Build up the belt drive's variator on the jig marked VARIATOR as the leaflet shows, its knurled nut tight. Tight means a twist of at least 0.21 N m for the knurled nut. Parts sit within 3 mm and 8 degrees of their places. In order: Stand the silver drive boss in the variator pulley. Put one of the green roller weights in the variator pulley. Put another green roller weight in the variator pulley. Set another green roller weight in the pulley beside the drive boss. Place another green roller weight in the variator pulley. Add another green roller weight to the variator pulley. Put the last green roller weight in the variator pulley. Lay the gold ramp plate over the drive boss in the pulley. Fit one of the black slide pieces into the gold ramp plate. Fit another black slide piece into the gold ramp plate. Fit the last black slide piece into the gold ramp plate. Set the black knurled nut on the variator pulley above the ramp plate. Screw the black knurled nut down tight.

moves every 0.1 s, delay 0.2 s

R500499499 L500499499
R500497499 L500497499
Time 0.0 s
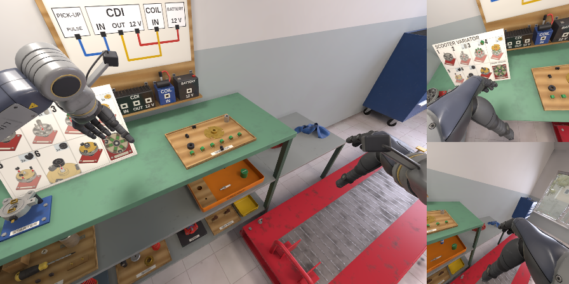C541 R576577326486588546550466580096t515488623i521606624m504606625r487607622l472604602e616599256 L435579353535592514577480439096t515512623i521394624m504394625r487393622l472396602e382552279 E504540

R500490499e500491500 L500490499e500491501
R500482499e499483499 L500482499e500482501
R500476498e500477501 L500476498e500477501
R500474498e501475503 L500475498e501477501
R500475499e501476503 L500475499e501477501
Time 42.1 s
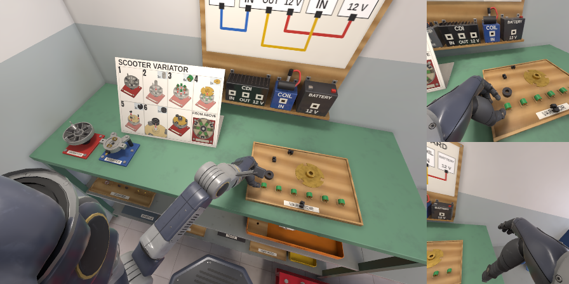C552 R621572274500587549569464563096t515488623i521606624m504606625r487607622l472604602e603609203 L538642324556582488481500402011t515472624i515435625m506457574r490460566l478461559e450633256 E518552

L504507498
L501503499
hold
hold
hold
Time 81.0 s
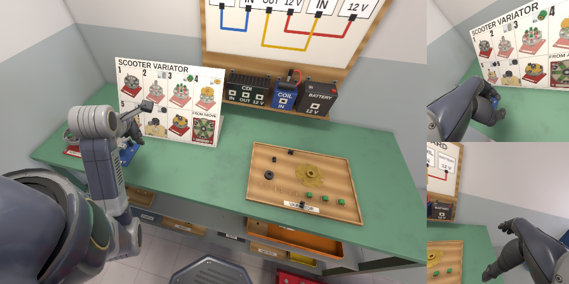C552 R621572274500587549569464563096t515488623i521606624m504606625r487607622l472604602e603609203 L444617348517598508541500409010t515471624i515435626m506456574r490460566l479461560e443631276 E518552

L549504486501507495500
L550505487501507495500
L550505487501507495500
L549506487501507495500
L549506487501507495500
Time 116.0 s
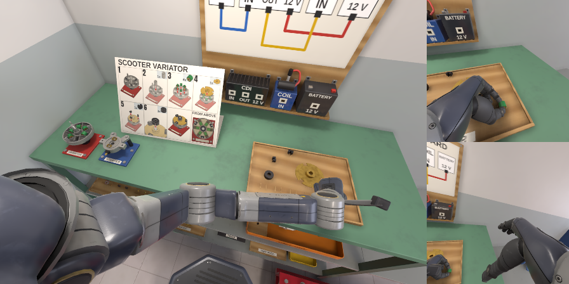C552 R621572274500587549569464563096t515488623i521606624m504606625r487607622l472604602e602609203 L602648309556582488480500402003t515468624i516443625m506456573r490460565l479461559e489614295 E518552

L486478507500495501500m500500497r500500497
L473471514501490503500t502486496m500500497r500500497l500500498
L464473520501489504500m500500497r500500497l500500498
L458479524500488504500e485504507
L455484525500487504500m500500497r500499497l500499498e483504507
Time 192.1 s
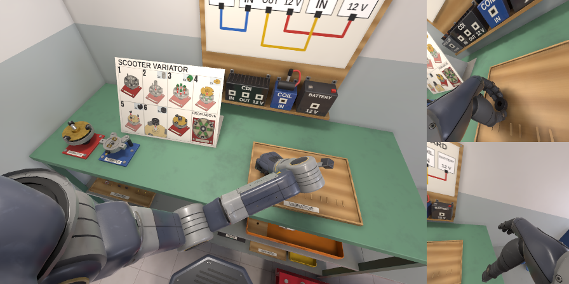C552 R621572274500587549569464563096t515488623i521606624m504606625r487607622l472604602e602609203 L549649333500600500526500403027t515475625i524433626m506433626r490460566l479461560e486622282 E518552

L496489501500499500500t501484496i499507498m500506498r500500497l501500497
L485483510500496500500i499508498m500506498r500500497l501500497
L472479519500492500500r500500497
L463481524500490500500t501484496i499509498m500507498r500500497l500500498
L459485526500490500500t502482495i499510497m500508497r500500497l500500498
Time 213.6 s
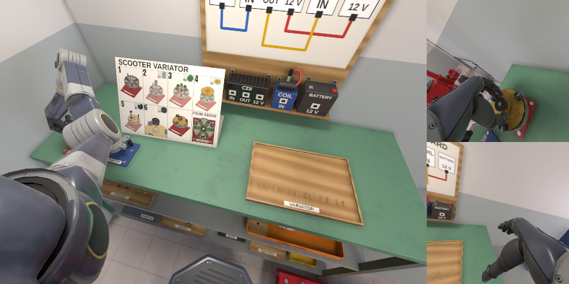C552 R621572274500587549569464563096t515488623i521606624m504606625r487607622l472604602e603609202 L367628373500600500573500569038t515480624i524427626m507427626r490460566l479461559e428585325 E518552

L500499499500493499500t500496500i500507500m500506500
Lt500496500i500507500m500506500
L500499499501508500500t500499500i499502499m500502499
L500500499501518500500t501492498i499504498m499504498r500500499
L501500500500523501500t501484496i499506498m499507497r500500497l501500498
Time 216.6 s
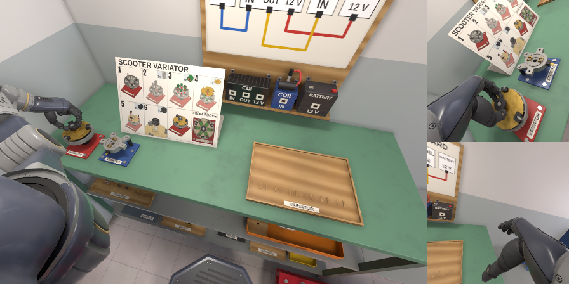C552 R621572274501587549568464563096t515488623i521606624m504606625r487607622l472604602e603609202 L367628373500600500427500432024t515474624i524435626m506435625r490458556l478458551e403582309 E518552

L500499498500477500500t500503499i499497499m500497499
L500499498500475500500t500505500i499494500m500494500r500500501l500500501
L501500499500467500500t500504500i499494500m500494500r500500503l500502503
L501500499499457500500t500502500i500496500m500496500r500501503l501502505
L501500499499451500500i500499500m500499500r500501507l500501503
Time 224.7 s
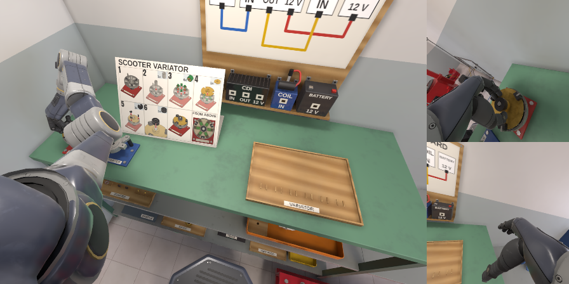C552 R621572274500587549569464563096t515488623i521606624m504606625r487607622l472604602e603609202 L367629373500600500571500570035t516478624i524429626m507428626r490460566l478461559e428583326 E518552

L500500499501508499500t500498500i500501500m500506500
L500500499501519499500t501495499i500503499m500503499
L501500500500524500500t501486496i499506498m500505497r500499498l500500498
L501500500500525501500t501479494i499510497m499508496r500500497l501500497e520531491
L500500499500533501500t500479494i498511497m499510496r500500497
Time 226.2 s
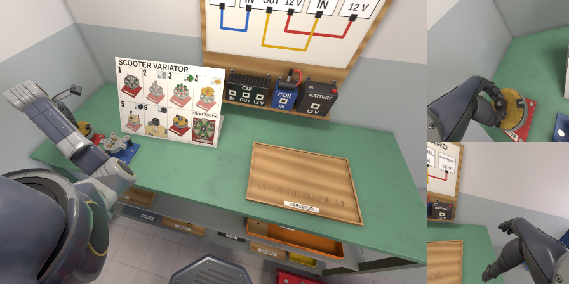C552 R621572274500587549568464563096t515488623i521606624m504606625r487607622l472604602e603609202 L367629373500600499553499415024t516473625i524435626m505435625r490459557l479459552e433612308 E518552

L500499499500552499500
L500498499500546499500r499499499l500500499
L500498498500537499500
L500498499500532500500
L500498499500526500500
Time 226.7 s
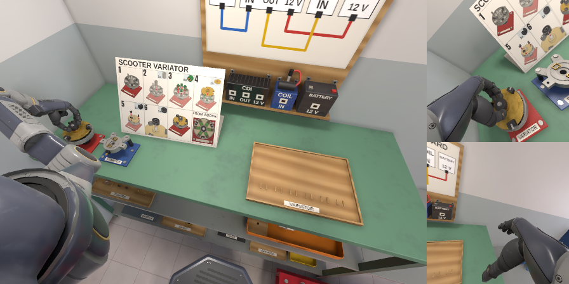C552 R621572274500587549568464563096t515488623i521606624m504606625r487607622l472604602e603610203 L367629374500600499460499408024t516474625i524435626m505435625r490458556l478458551e413597309 E518552

L500498498500514500500t499480494r500499500
hold
hold
L500498499500504500500t499483495i499509497m500508497
L500498499500505500500t499493498i500504499m500503499
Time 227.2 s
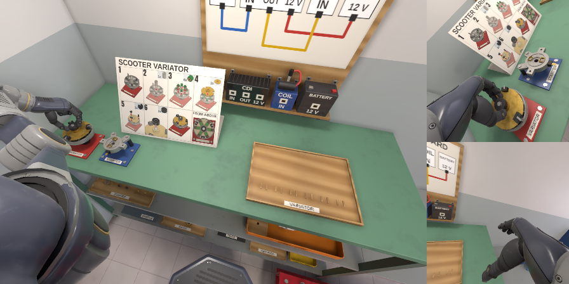C552 R621572274500587549568464563096t515488623i521606624m504606625r487607622l472604602e603609203 L367629373500600499429499429024t516474624i524435626m505435625r490457556l478458551e404583310 E518552

L499498499501495500500t500501500i500499500m500499500
L499498499501483500500t500502500i500498500m500498500
L500499499500477500500t500503500i499497500m500497500
L501499498500476500500t500504500i499497500m500496500
L501500498500469500500t500505500i499494500m500494500r500502503l500501503
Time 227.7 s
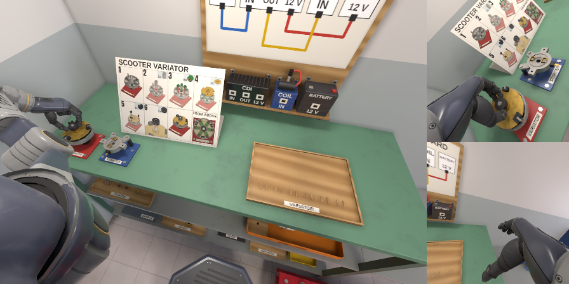C552 R621572274501587549569464563096t515488623i521606624m504606625r487607622l472604602e603609203 L367629373500600500435500424027t516475625i524432626m506433626r490457556l478458551e406587310 E518552

L501500499499458500500t500503500i500496500r500501503
L501500499499451499500t500501500r500502506l501502506
L501500499500449500500m501500500r500500504l501501503
L500499499500449500500r500500502
L500499499500449500500r500500502l500500502
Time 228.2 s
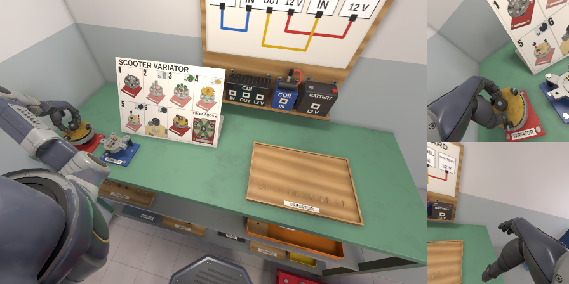C552 R621572274501587549569464563096t515488623i521606624m504606625r487607622l472604602e603609203 L367629373500600499500499400038t515480624i523427626m506427626r490459560l478460554e422606308 E518552

L500500500500448500500
L500500500499448500500r500500502
L500499500499449500500r500500502l501500502
L500499500499449501500
L500499500499448500500
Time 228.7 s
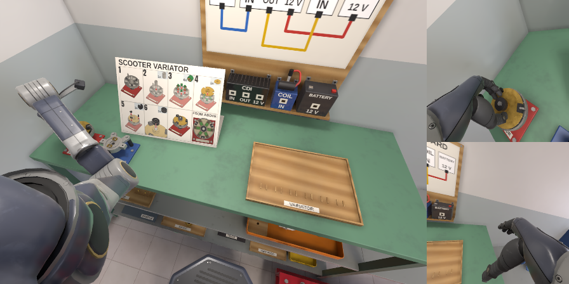C552 R621572274501587549569464563096t515488623i521606624m504606625r487607622l472604602e603609203 L367629373501600500583499445038t515480624i524427626m507427626r490459564l478460558e436612309 E518552

L500499499499448500500r500501501
L500499499499453500500
L500499499499461500500
L500499499499465500500
L500499499500474500500
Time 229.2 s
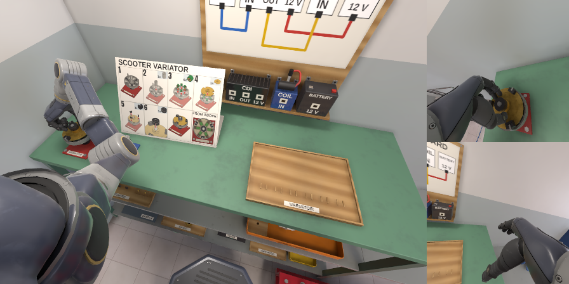C552 R621572274500587549569464563096t515488623i521606624m504606625r487607622l472604602e603609202 L367629373501600501593499537038t515480624i524427626m507427626r490460566l479461559e436598321 E518552

L500498498500488500500
hold
hold
L500499500500497500500t500495500i500506500m500505500
L500500500500493500500i500507500m500506500
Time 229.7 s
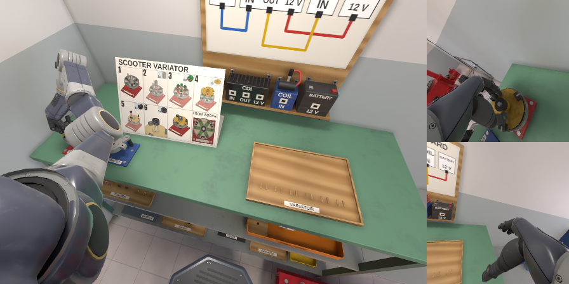C552 R621572274500587549569464563096t515488623i521606624m504606625r487607622l472604602e603610202 L367629373500600500573500569038t515480624i524427626m507427626r490460566l479461559e429584326 E518552

L500500499500493500500t500495500i500507500m500506500
Lt500495500i500507500m500506500
L501499499501508500500t500499499i500503499m500502499
L501500499501519500500t501492498i499505498m500504498r500500499l500500499
L501500499500524500500t501484495i499508497m499507496r500500497l500500497
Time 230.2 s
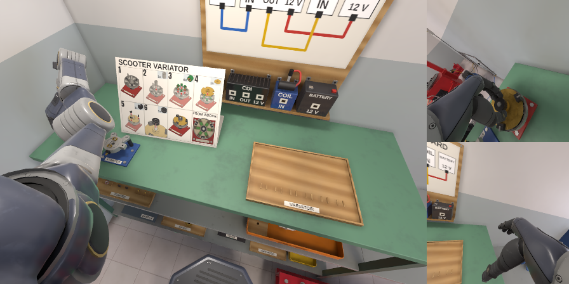C552 R621572274501587549568464563096t515488623i521606624m504606625r487607622l472604602e603610202 L367629373500600500567500575027t515475625i524434626m507433626r490460566l479461559e426578327 E518552

L501499499500525500500t501480494i498510497m499509496
L500499499500533500500r500500497
L500499499500544500500i498511497m500509497r500500497l501499498
L500499499500550500500t500482495i499511497l501499498
L500499499500552500500r500500497l501499498
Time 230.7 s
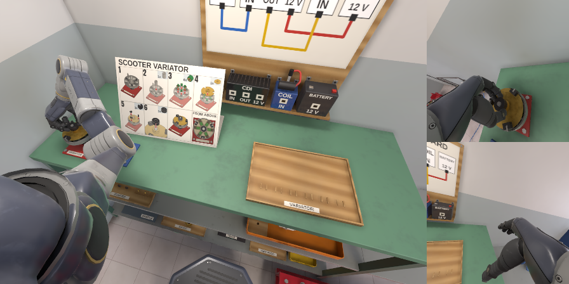C552 R621572274500587549568464563096t515488623i521606624m504606625r487607622l472604602e603609202 L367629373501600500593499536024t516473624i523435625m505435625r490460563l479460557e436598320 E518552

L500499499501552500500l500500498
L500499498501552500500r500499497l500500498
L500499498500552500500
L500499499500552500500r500499498l500499498
L500499499501553500500
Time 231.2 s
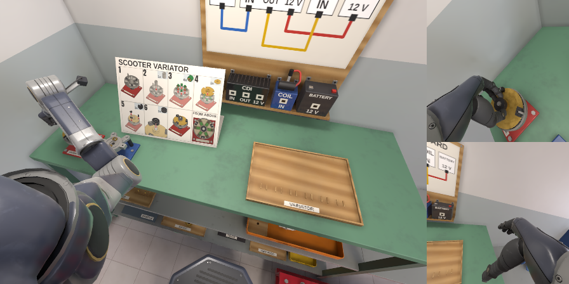C552 R621572274501587549568464563096t515488623i521606624m504606625r487607622l472604602e603609203 L367629373501600500581499442024t516473624i524435626m506434625r490460559l479460553e437612309 E518552

L500498498501553500500
L500498499500552500500t500481495r500499499
L500498499500552499500
L500498498500546499500
L500498498500537499500r499499499
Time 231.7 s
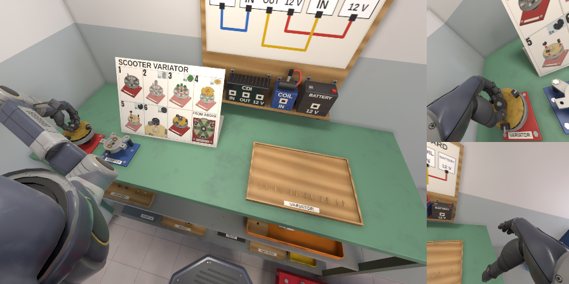C552 R621572274500587549568464563096t515488623i521606624m504606625r487607622l472604602e603610203 L367629373499600499495499400024t516474624i524436625m506435625r490459557l478459551e421605308 E518552

L500498499500532499500e471461500
L500498499500526500500
L499498498500514500500
hold
hold
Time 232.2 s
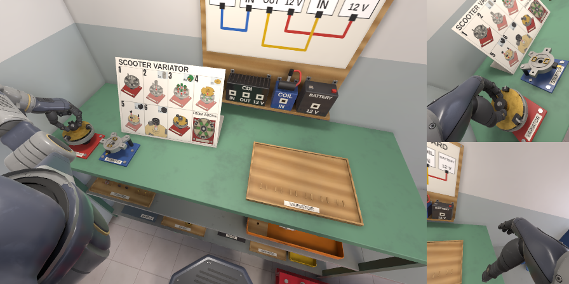C552 R621572274500587549568464563096t515488623i521606624m504606625r487607622l472604602e603609203 L368629374500600500432499427024t516474624i524436625m506435625r490457556l478458551e405585309 E518552

hold
L500498499500504500500t499487497i499507498m500505498
L500498499500505500500t500497500i500502500m500501500
L499498499500495500500t500501500i500499500m500499500
L500498499499483500500t500502500i500498500m500498500
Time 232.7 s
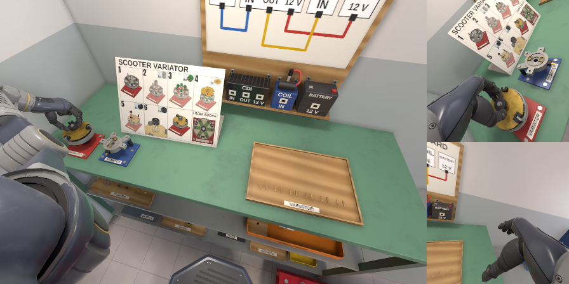C552 R621572274500587549569464563096t515488623i521606624m504606625r487607622l472604602e603609203 L367629373500600500427500431024t516474624i524435626m506435625r490457556l478458551e403582309 E518552

L500499498499478500500t499503500i499497500m500497500
L501499498500477499500t500505500i499494500m500494500r500500501l500500501
L501500498500470499500t499504500i499493499r500500503
L500500498499459500500t499502500i500496500r500501504l501502505
L501500499499452500500t499500500i500499500r500502507l500501503
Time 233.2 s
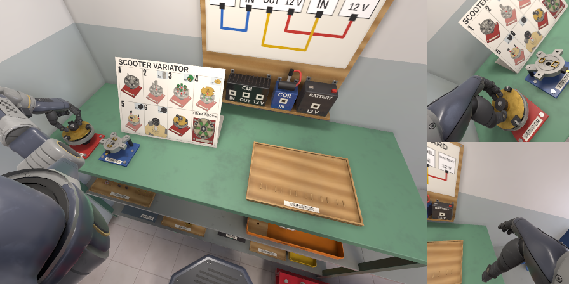C552 R621572274501587549569464563096t515488623i521606624m504606625r487607622l472604602e603609203 L367628373500600500449500414032t516478625i524430626m506431626r490458556l478458551e409594308 E518552

L501499499500449500500i500501500r500500504l501503504
L500499499500448500500r500499503l501502503
L500499499500448500500r500500502l501501503
L500499500500449500500r500500502
L500499500499449500500
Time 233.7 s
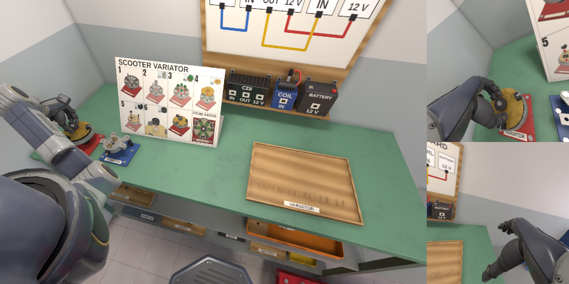C552 R621572274501587549569464563096t515488623i521606624m504606625r487607622l472604602e603609203 L367629373501600500536500407037t515480625i524427626m506428625r490458563l479462557e426612305 E518552

L500499500499448500500r500501501l500499501
L500499500499448501500r500501501
L500499500499449501500
L500499500499449500500
L500499499499452500500
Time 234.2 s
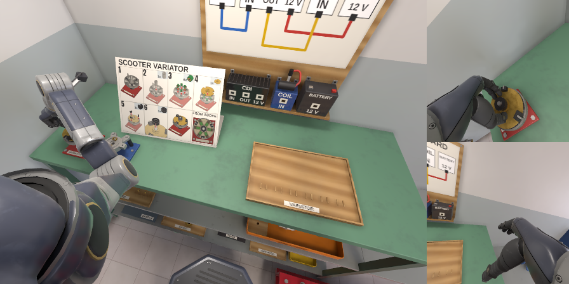C552 R621572274501587549569464563096t515488623i521606624m504606625r487607622l472604602e603609203 L367629373501600501598499479037t515480625i524427626m506428625r490459565l479461559e436610311 E518552

L500498499499460500500
L499498499499465500500
L500499498500473500500
L500498498500487500500
L500499499
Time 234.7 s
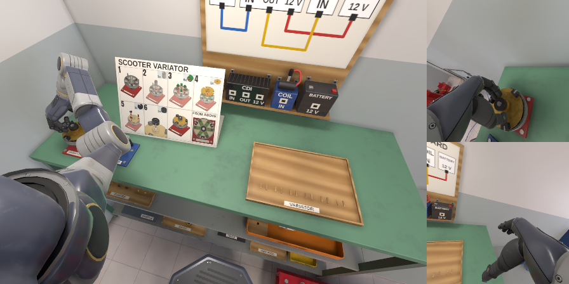C552 R621572274500587549569464563096t515488623i521606624m504606625r487607622l472604602e603609202 L367629373500600500581500559037t515480625i524427625m506428625r490460566l479461559e431590324 E518552

hold
hold
L500500499500496500500t500494500i500505500m500505500
L500500499500492500500
L500499499500493500500t500494500i500505500m500505500
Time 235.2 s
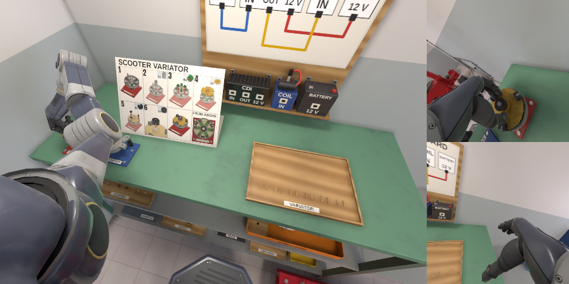C552 R621572274500587549569464563096t515488623i521606624m504606625r487607622l472604602e603609202 L367629373500600500573500568037t515480625i524427626m506428625r490460566l479461559e429585325 E518552

Lt500495500i500506500m500505500
L500499499501508500500t500500499m500505500
L500500499501519500500t500496499i500502499m500502499
L501500499500523500500t501487497i499504499m500504498r500500498l500500499
L501499499500524500500t501479495i499507498m500507497r500500497l501500497
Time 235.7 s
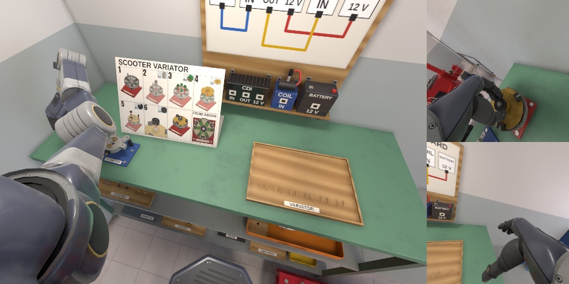C552 R621572274501587549568464563096t515488623i521606624m504606625r487607622l472604602e603609202 L367629373500600500571500571026t515475625i524434626m506434626r490460566l479461559e428583326 E518552

L500499499500533500500t501478494i499510497m500509496
L500500499500544500500i498511497m500510496r500500497l501499497
L500500499500550500500i498511497m500511496r500500497
L500499499500552500500l500500498
L499499499500553500500r500500497l500500498
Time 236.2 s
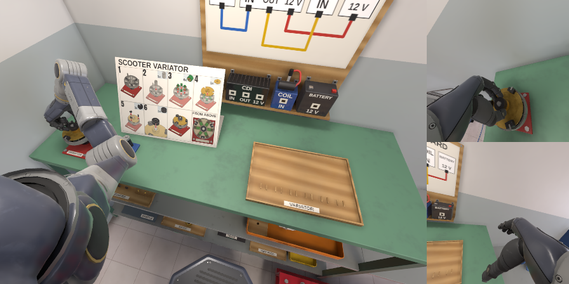C552 R621572274500587549569464563096t515488623i521606624m504606625r487607622l472604602e603609202 L367629373501600500598499518023t515473625i524434625m506434625r490460562l479460556e436603317 E518552

L500499499500553500500
L500499499501552500500r500499497l500499498
L500499499501552500500
L500499499501552500500
L500499499501552500500m500510496r500499499l500499498
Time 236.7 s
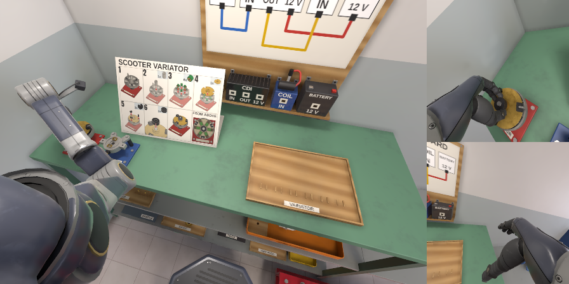C552 R621572274500587549568464563096t515488623i521606624m504606625r487607622l472604602e603609203 L367629373501600499568499427023t515473625i524434626m506434625r490459558l478460553e433613306 E518552

L500499499500553500500
L500499499500552500500
L500498499501545499500t500479493r499499499
L500498499501537499500
L500498499500532500500
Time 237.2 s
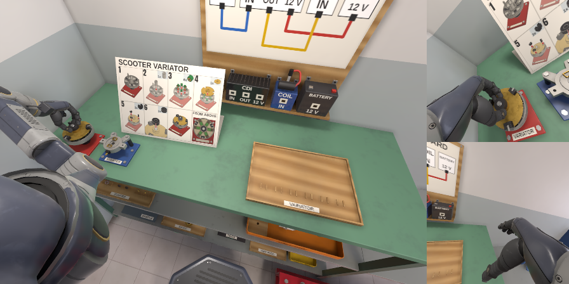C552 R621572274500587549568464563096t515488623i521606624m504606625r487607622l472604602e603609203 L367629373499600499475499403023t516473625i524435626m506434625r490458557l478458551e415602307 E518552

L500498499500526500500
L500498499501514500500
hold
hold
L501498500500503500500t499481494i499510497m500509497
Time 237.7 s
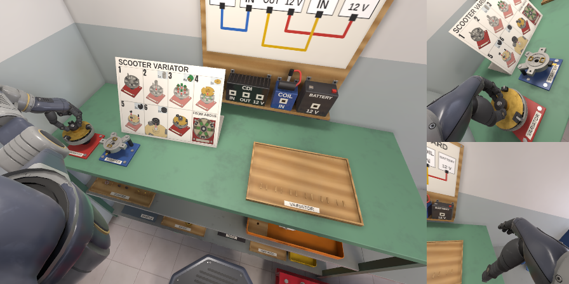C552 R621572274500587549568464563096t515488623i521606624m504606625r487607622l472604602e603609203 L367629373500600500429500429023t516473624i524434626m506434625r489457556l478458551e404583309 E518552

L501498499500505500500t500491498i499504499m500504499
L500498499500496500500t501500500i500499500m500499500
L500498499500484500500t500502500i500498500m500498500
L501499499500478500500t500503500i500497500m500497500
L501500499500477500500t500503500i500497500m500496500
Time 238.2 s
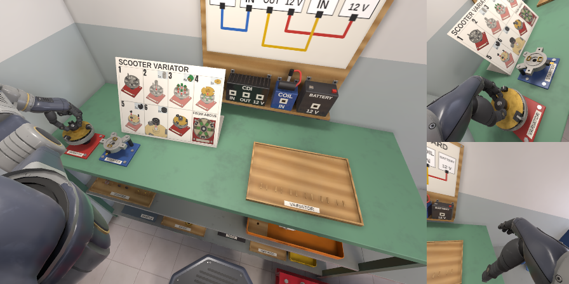C552 R621572274501587549568464563096t515488623i521606624m504606625r487607622l472604602e603609203 L367629373500600500429500429025t516474625i524433626m506433626r489457556l478458551e403583309 E518552

L501500499500470500500t500505500i499495500m500495500r500502502l500501501
L500500499500459500500r500502506l501502505
L501500499500452500500t499502500r500500505l500501504
L501499499500449500500r500500503l500500504
L500499499499448500500m501500500r500500502l501501504
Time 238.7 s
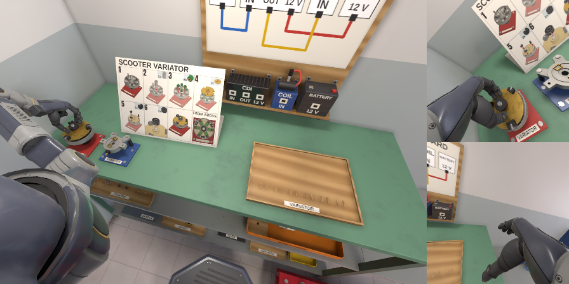C552 R621572274501587549568464563096t515488623i521606624m504606625r487607622l472604602e603609203 L367629373500600500478500402037t516479625i524427626m506428626r490459558l478459552e416603306 E518552

L500499499499448500500i500501500
L500499499500449500500r500500502l501501503
L500499500500449500500r500500502
L500499500499448501500r500500502
L500499500499448501500r500500502
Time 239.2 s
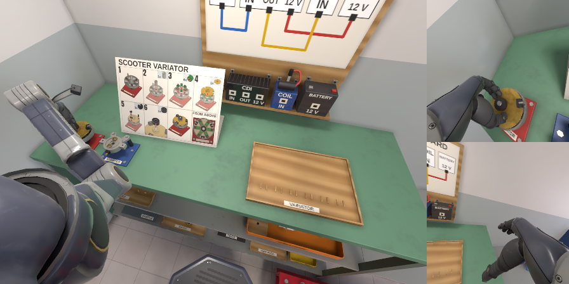C552 R621572274501587549569464563096t515488623i521606624m504606625r487607622l472604602e603609203 L367629373501600500569499428038t515480625i523427626m507427626r490459563l479461558e432614305 E518552

L500499500499449500500
L500499500499449500500r500501501
L500499499499452500500
L500499499499460500500
L499498499499465500500
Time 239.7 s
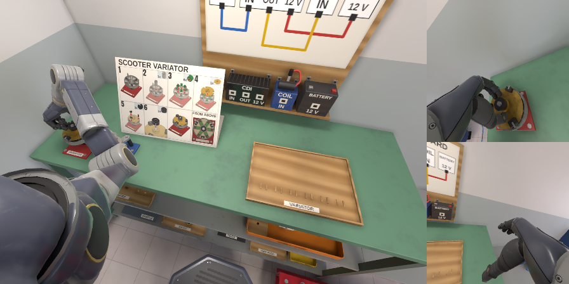C552 R621572274500587549569464563096t515488623i521606624m504606625r487607622l472604602e603609203 L367629373501600501598499518038t515480625i523428626m507427626r490459566l479461559e436604317 E518552

L500498499500473500500
L500498498500487500500
hold
hold
hold
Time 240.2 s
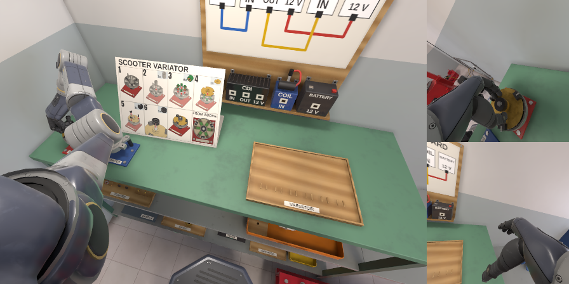C552 R621572274501587549569464563096t515488623i521606624m504606625r487607622l472604602e603609202 L367629373500600500573500568038t515480625i523428626m507427626r490460566l479461559e429585325 E518552

L500500499500496500500t500494500i500506500m500506500
L500500499500492500500
L500499499501493500500t500494500i500507500m500506500
Lt500495500i500507500m500506500
L500499499500508500500t500498499i500502499m500502499
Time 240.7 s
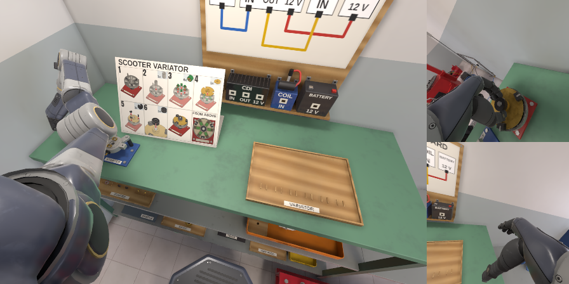C552 R621572274500587549568464563096t515488623i521606624m504606625r487607622l472604602e603609202 L367629373500600500568500573028t515475625i523432626m507432626r490460566l479461559e427581326 E518552

L500499499500519500500t502486496i499507497m499506497r500499499l500500499
L501500500500524500500t503473491i498512496m499511495r500500497l501500497
L501499499500525500500t502473491i498513496m499512495
L500499499500532500500t501476492r500500497l501499497
L500499499500544500500m500511496r500500497l501500497
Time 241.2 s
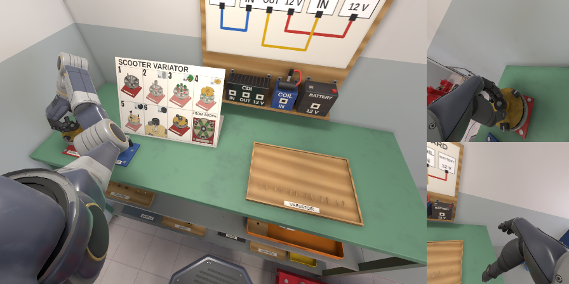C552 R621572274500587549569464563096t515488623i521606624m504606625r487607622l472604602e603609202 L367629373501600500585499553024t516473624i524434625m506434625r490460564l479461557e431591323 E518552

L500499499501552500500l500500498
L500499499501554500500t501476492i498514496r500500497l500500498
L500499499500554501500t502472490i498515495m500513494l500500498
L500499499500554501500t502469488i498517494m500515493r500499497l500499498
L500499499500554500500t503468487i498518494l500499498
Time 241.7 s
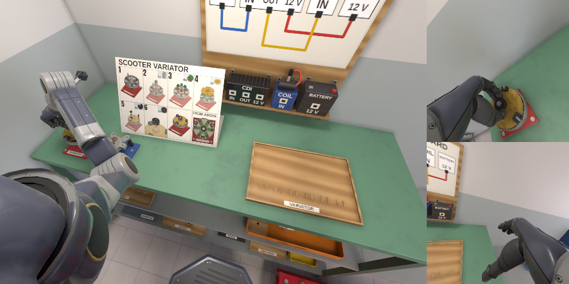C552 R621572274501587549569464563096t515488623i521606624m504606625r487607622l472604602e603609203 L367629373501600500594499466023t515473624i523434625m506434625r490460560l479461554e436610311 E518552

L500498499501554500500r500499498
L500498499501540500500t502468487r500499499l500499499
L500498499501518500500
hold
Lt498468487r500499499l500499499
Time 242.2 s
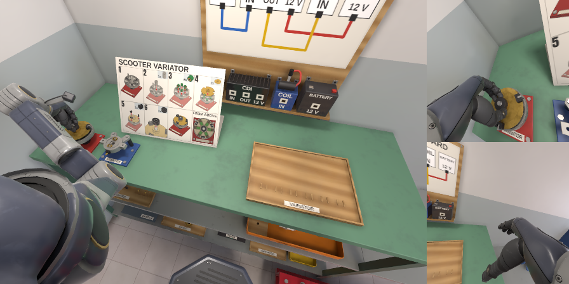C552 R621572274501587549568464563096t515488623i521606624m504606625r487607622l472604602e603609203 L367629373500600500536500407023t518472624i524434625m506435625r490459557l478459551e428612305 E518552

hold
L501498500500514500500
L501498500500537500500
L501498500500550500500
L501498499500552500500
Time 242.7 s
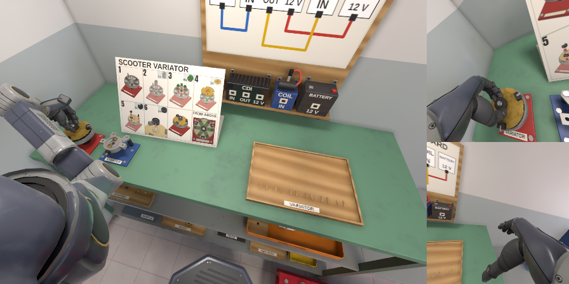C552 R621572274500587549568464563096t515488623i521606624m504606625r487607622l472604602e603609203 L367629373500600499519499402023t518472624i524434625m506435625r490458556l478458550e426611305 E518552

L502498498501540500500t494468487m500513495r499499500
L501498498501519500500
Lt489468487
Lt487468487
hold
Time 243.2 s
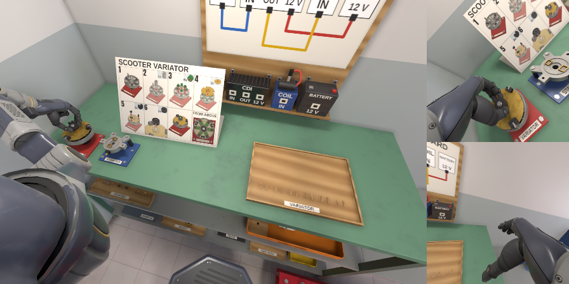C552 R621572274500587549568464563096t515488623i521606624m504606625r487607622l472604602e603609203 L367629373500600500455500410021t524472624i524435625m505436625r490457556l478458550e411597307 E518552

L500498499500509500500t486469486m501513494
L500498499500523500500
L500498499500525500500t484469486
L500498498500514500500
hold
L502498498
